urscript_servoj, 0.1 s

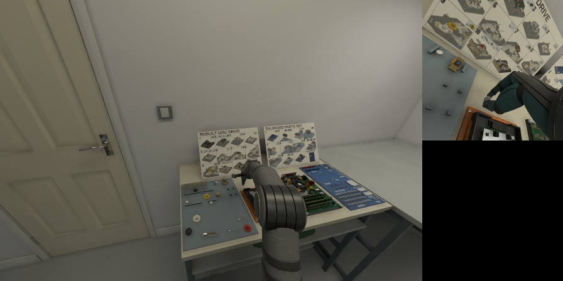R joints 13 27 -5 92 5 23 -3, 584 -145 58, 1 0 -100, 96 -29 1, 0, tips 13 29 104, 13 50 106, 5 34 56. Torso joints 427. Base. Camera 30 142 629, 87 -16 -46, -18 -98 0
servoj([0.2313, 0.4695, -0.0795, 1.6095, 0.0838, 0.4083, -0.0550])
rq_move(255)
set_thumb([0.013, 0.029, 0.104])
set_index([0.013, 0.050, 0.106])
set_middle([0.005, 0.034, 0.056])
set_torso([0.427])
set_base([0.000, 0.000, 0.0000])

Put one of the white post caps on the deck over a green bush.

servoj([0.3464, 0.4557, -0.1082, 1.6322, 0.1186, 0.4012, -0.0858])
rq_move(253)
set_thumb([0.014, 0.037, 0.103])
set_index([0.014, 0.043, 0.104])
set_middle([0.005, 0.033, 0.056])
set_base([0.000, 0.000, -0.0001])
